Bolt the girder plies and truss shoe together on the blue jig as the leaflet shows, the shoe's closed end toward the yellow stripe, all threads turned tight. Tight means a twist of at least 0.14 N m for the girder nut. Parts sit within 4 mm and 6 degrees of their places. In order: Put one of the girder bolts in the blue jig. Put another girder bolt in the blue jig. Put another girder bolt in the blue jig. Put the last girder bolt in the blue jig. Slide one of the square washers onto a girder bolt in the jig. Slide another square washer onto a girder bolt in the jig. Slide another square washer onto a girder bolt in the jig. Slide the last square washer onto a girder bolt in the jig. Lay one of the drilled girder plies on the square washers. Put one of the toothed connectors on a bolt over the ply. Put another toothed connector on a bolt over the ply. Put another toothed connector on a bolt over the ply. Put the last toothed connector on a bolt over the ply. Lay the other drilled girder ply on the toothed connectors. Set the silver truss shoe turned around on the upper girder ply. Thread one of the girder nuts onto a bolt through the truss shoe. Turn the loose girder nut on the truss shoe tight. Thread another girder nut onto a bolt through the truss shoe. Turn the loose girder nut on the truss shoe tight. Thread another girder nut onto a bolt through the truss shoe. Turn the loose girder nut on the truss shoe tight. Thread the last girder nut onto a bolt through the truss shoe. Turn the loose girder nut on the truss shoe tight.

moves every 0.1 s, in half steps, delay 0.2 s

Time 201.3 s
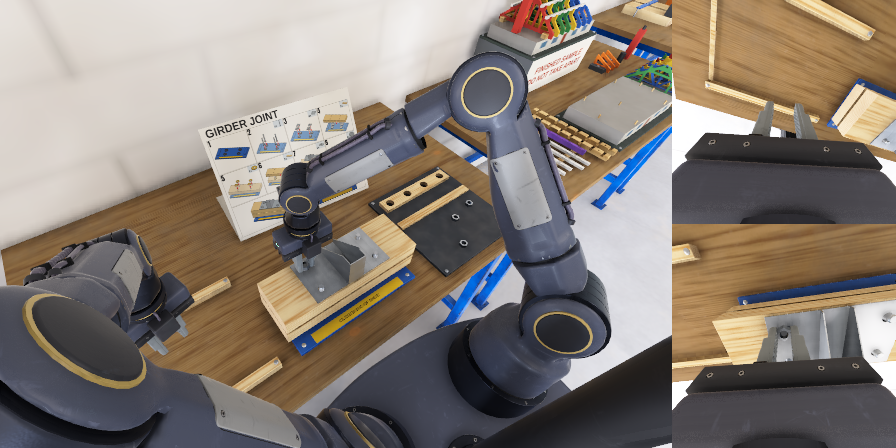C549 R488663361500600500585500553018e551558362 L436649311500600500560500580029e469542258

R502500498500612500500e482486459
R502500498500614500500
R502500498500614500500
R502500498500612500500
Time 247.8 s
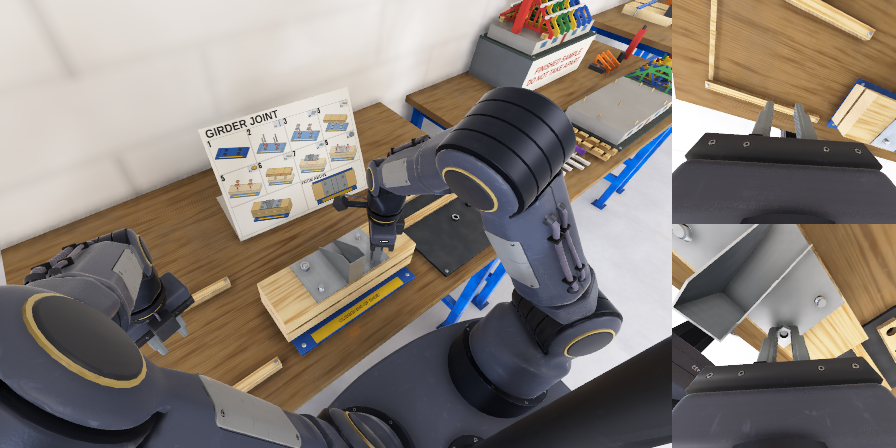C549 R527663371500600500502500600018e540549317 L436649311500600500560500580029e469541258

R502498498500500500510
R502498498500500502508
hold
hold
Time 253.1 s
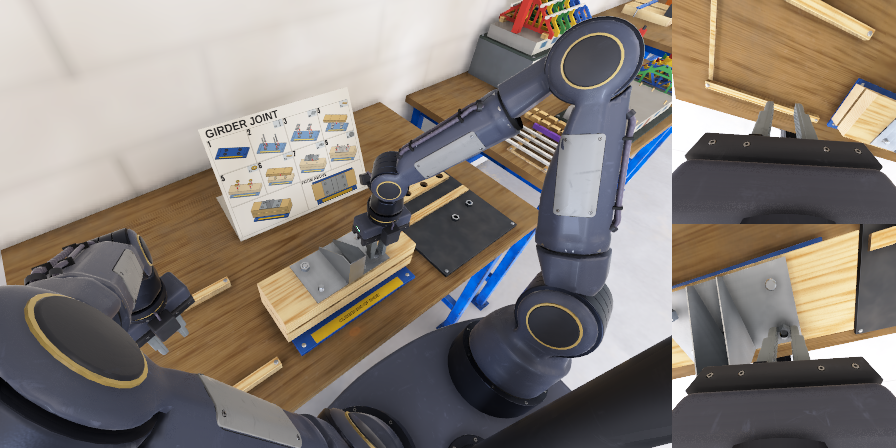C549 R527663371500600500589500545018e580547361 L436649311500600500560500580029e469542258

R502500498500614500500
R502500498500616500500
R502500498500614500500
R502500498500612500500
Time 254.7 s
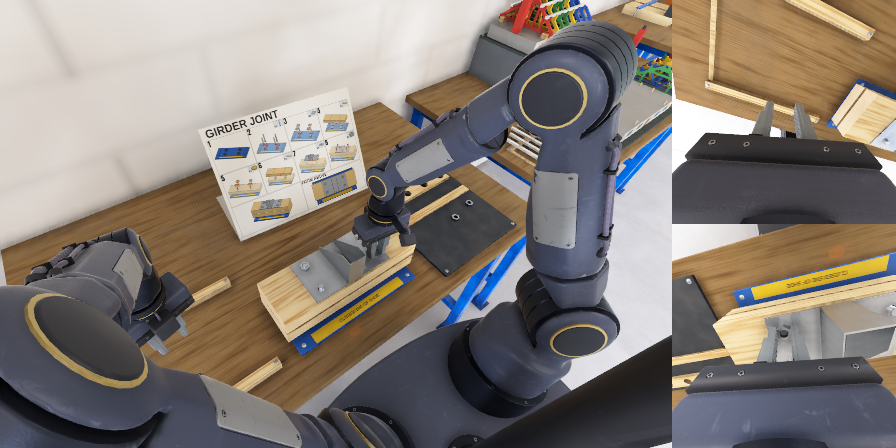C549 R527663371500600501409500458018e561542338 L436649311500600500560500580029e469542258

R503500496500616500500
R503500496500612500500
R503500496498612500500
R502500498498614500500e454518458
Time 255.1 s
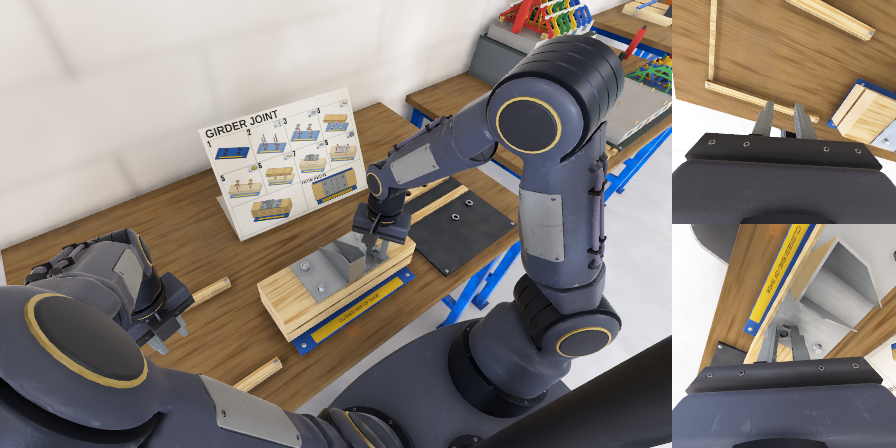C549 R527663371500600501408500538018e554543330 L436649311500600500560500580029e469542258

R502500498500614500500
R503500496500614500500
R503500496500614500500
R502500498498588500500
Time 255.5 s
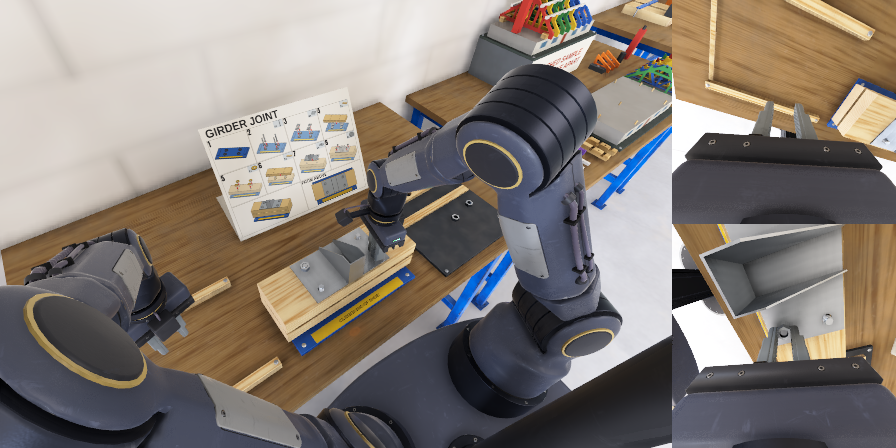C549 R527663371500600500466500594018e546546322 L436649311500600500560500580029e469542258

R500500498498544500500
hold
hold
hold
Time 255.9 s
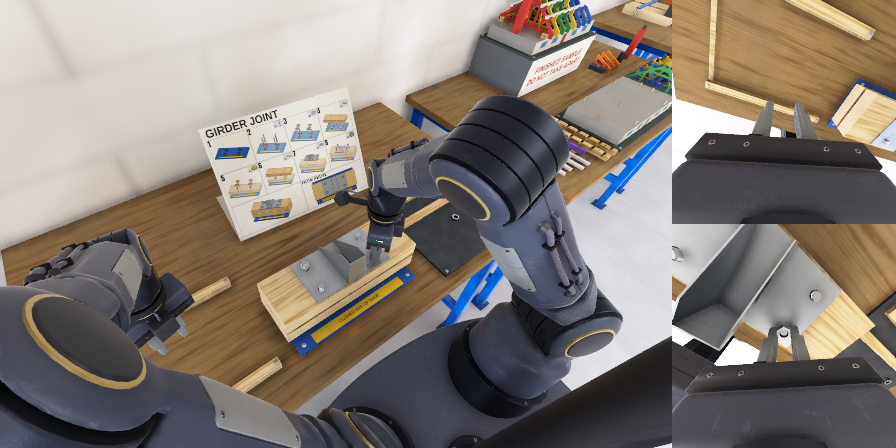C549 R527663371500600500516500599018e539550316 L436649311500600500560500580029e469542258

R502498498500498500510
R502498498500498500508
hold
hold
R502500498
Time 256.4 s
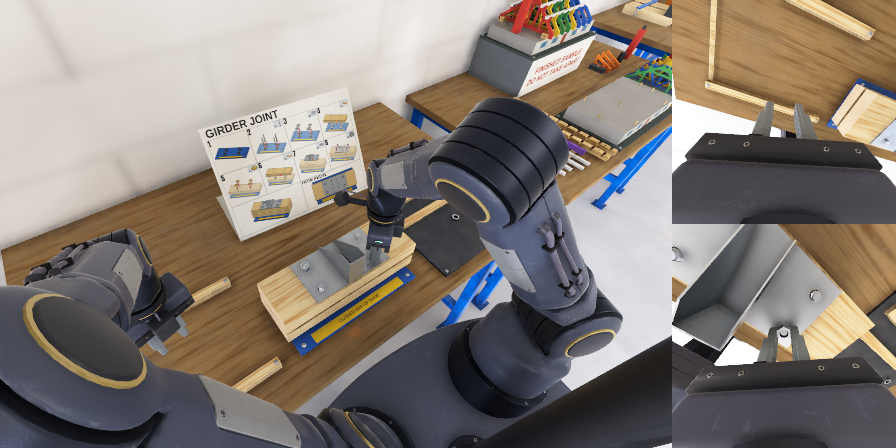C549 R527663371500600501516499599025e539550315 L436649311500600500560500580029e469542258

hold
R504500499500476500500
R504500501500434500500
R502498500500402500500
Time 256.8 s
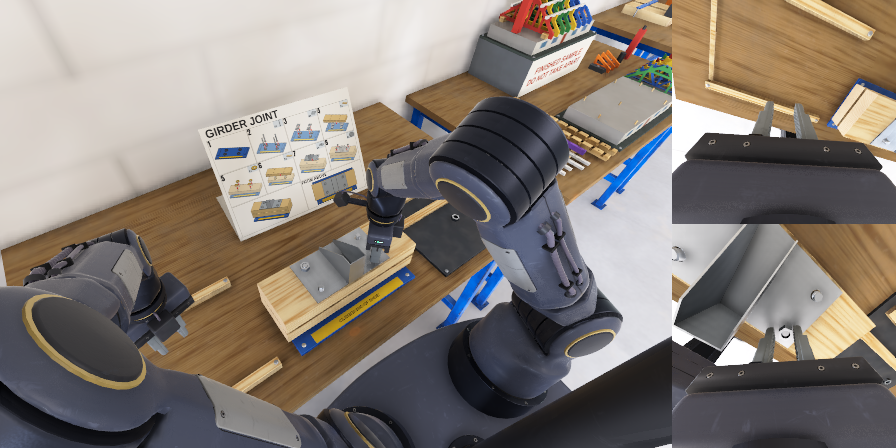C549 R527663371500600500514500599026e539550315 L436649311500600500560500580029e469542258

R502498500500390500500
R502498498500390500500
R502500498498388500500
R502500500498390500500e533488538
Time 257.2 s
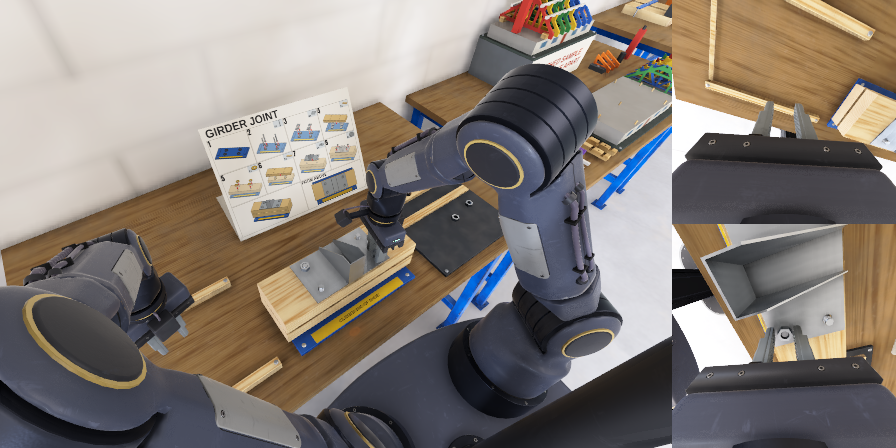C549 R527663371500600501447500585026e546546322 L436649311500600500560500580029e469542258

R502498500500392500500
R502498498500392500500
R504500499500390500500
R504500501500388500500
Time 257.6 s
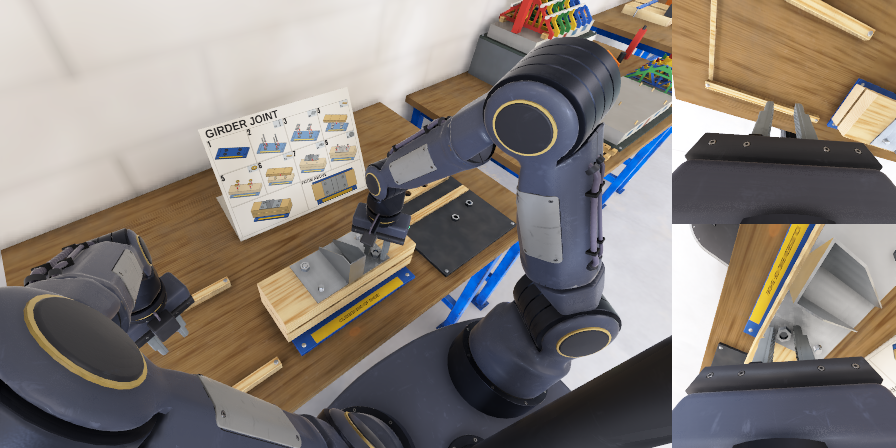C549 R527663371500600500402500521026e553543330 L436649311500600500560500580029e469542258

R502498500500390500500
R502498498500388500500
R502500498500388500500
R502500498498390500500
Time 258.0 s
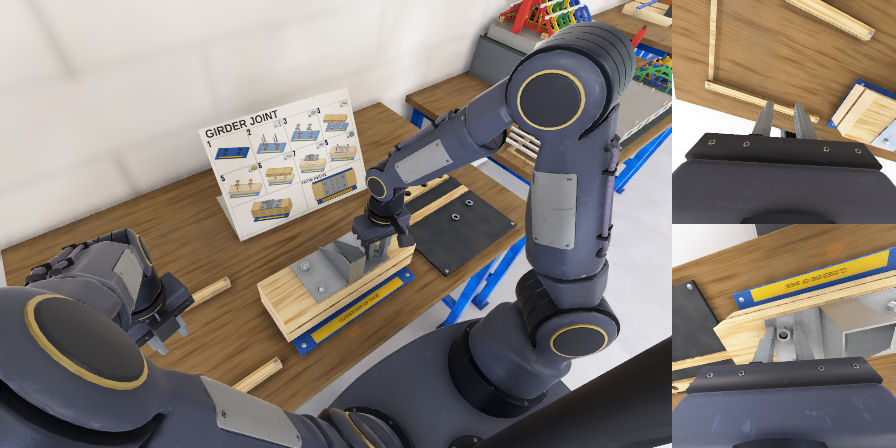C549 R527663371500600500417500444026e561542338 L436649311500600500560500580029e469542258

R502498500498388500500
R502498500500390500500e522504528
R502500498500390502500
R503500496500390500500
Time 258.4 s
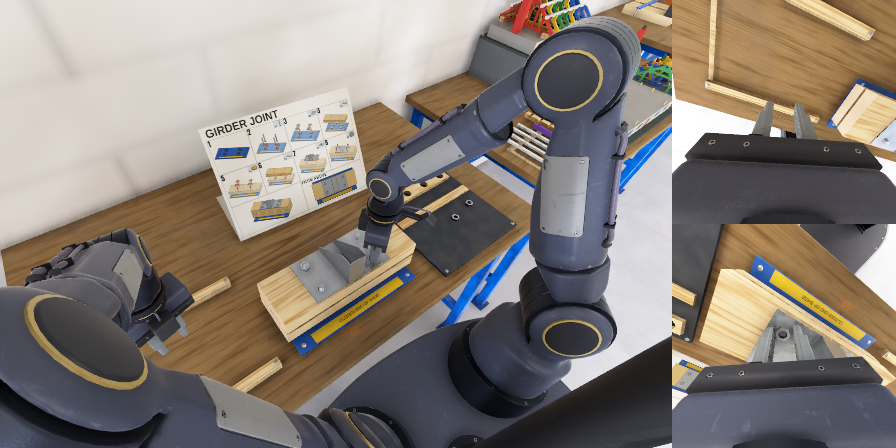C549 R527663371500600500484500401026e567542346 L436649311500600500560500580029e469542258

R502500498500390500500
R502498500500390500500
R502498500500390500500
R502500498500388500500
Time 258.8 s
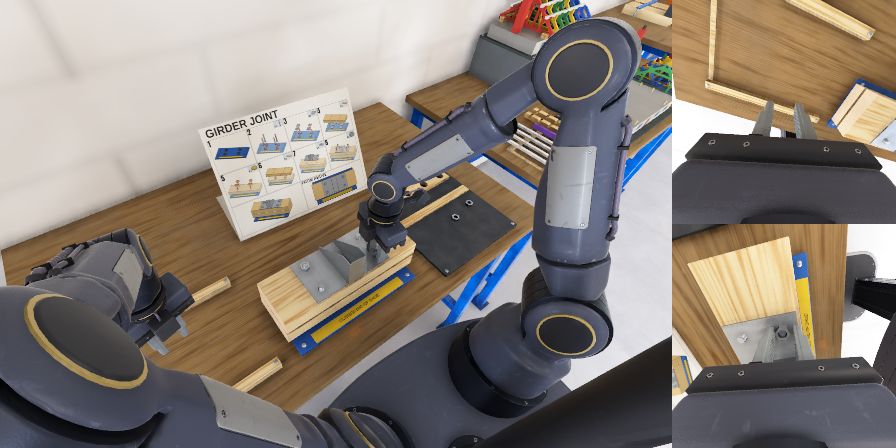C549 R527664371500600500559500419026e572544352 L436649311500600500560500580029e469542258

R502500498500388500500
R502500498500388502500e517510521
R502498498500388502500
R502498498500414500500
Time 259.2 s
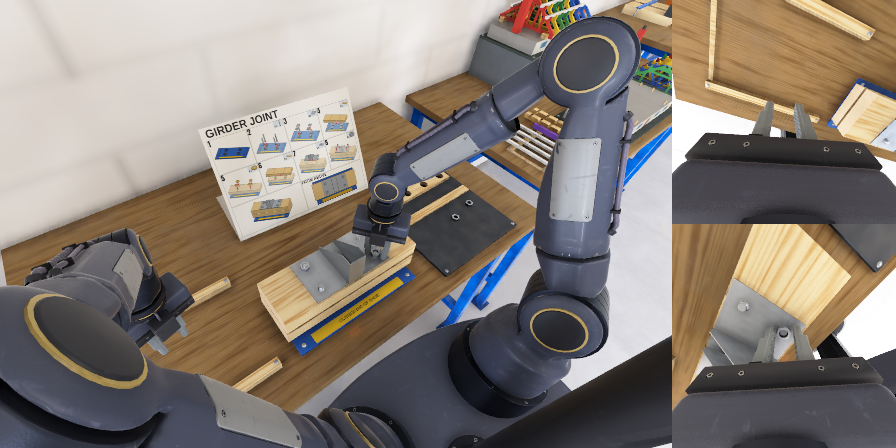C549 R527664371500600500599500487026e577546357 L436649311500600500560500580029e469542258

R500500500500456500500
R500500500
hold
hold
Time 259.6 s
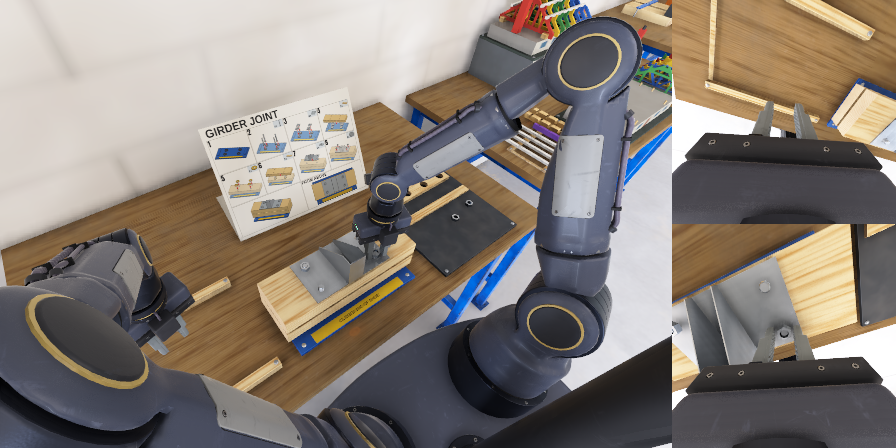C549 R527664371500600500593500536026e579547361 L436649311500600500560500580029e469542258

R502500498500500500474
hold
hold
hold
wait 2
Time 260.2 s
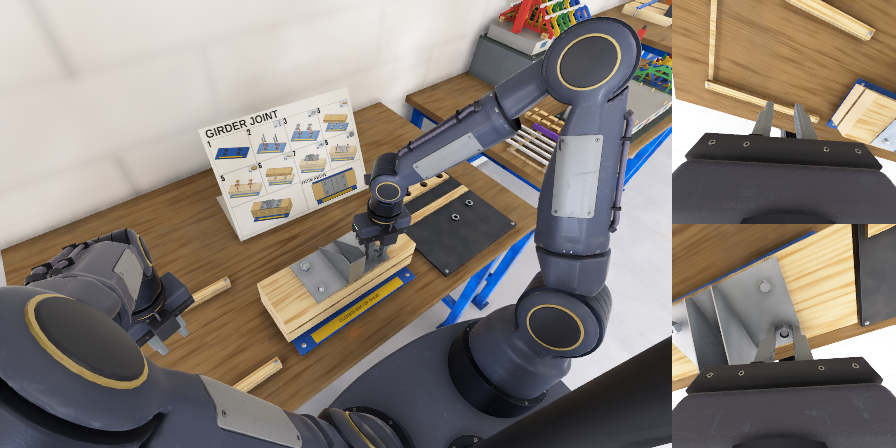C549 R527664371500600500593500536019e579547361 L436649311500600500560500580029e469542258

R502498498500526500500
R502498498500568500500
R500498498500602500500
R500498498500614500500
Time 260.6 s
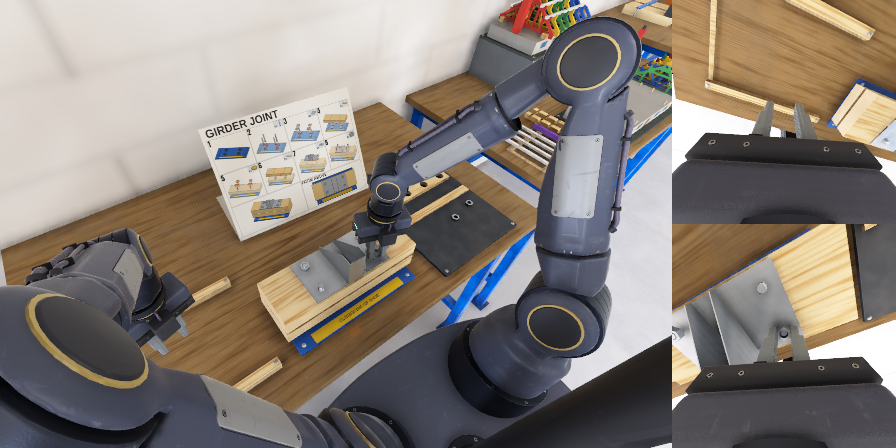C549 R527664371500600500597500524018e579547360 L436649311500600500560500580029e469542258

R502498498500614500500
R502498498500612500500
R502498498500614500500
R502498498500612500500e470490469
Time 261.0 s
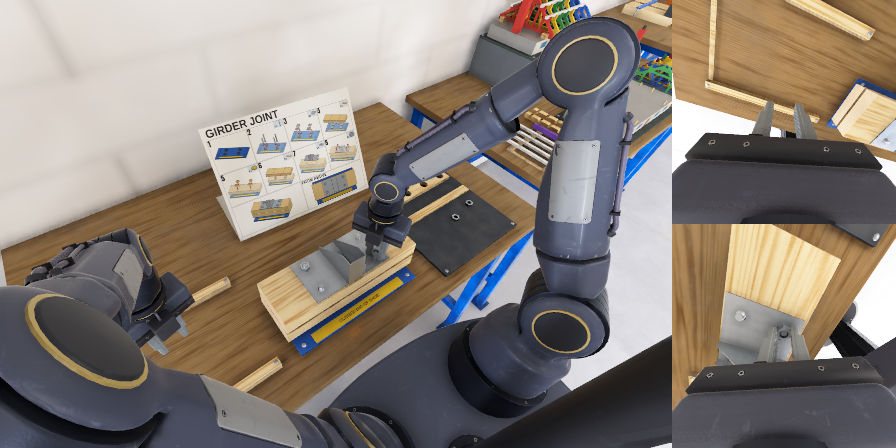C549 R527664371499600500584501446018e575545356 L436649311500600500560500580029e469542258

R502498498498612500500
R502498498498612500500
R503498496498614500500
R503498496498614500500
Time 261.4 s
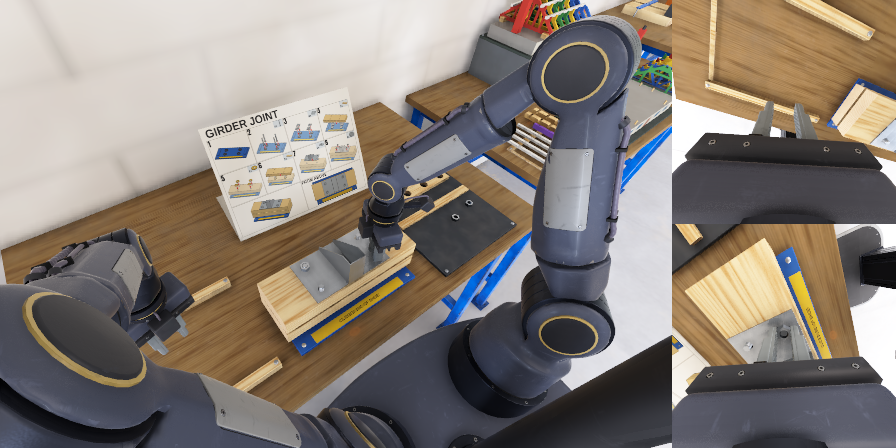C549 R527664371499600500518500402018e570543350 L436649311500600500560500580029e469541258

R503498496498612500500
R503498496498612500500
R503498496498614500500
R503498496498614500500e463502462
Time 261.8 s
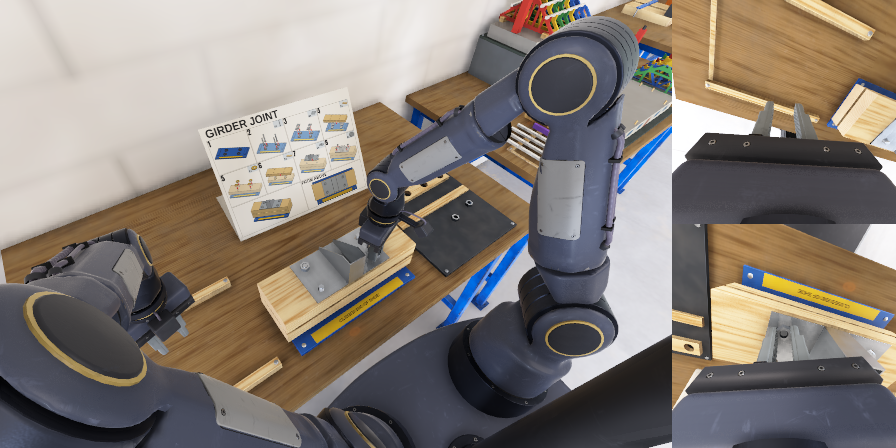C549 R527664371499600501441500420018e565542343 L436649311500600500560500580029e469541258

R503498496498612500500
R503498496498614500500
R503498496498614500500
R503498496498614500500
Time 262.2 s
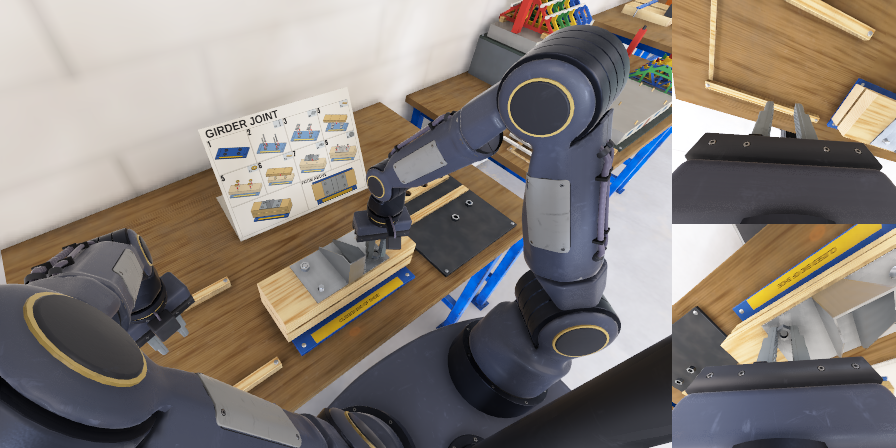C549 R527664371500600501401500489018e558542336 L436649311500600500560500580029e469541258

R503498496498612500500
R501498496498612500500
R501498496500612500500
R503498496500612500500
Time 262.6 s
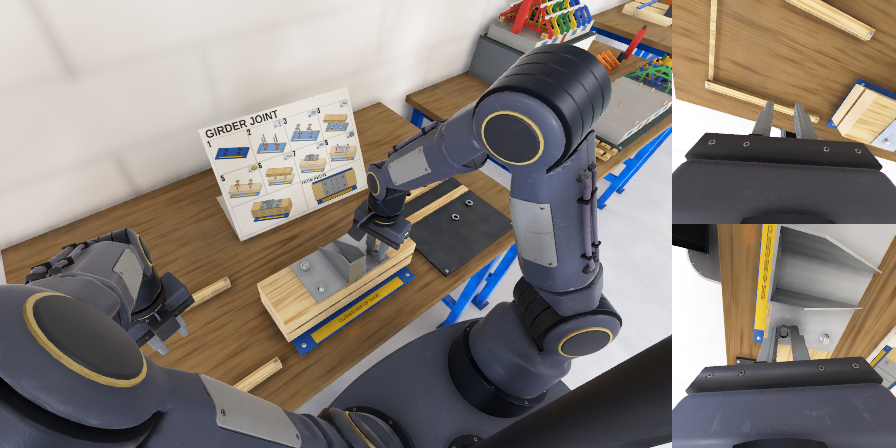C549 R527664371500600500425500566018e551544328 L436649311500600500560500580029e469541258

R503498496500614500500e454528456
R503498496498614500500
R500498498498590500500
R500498498498546500500
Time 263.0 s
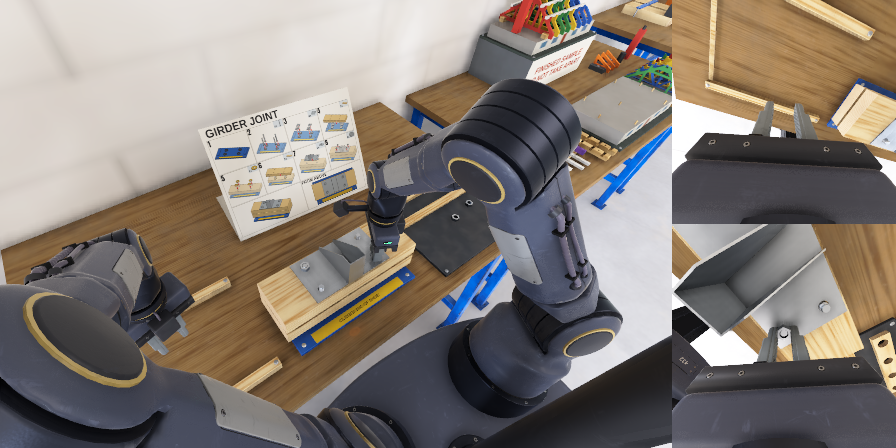C549 R527664371500600501497499600018e542548319 L436649311500600500560500580029e469541258

hold
hold
R502498498500498502510
R502498498500498502508
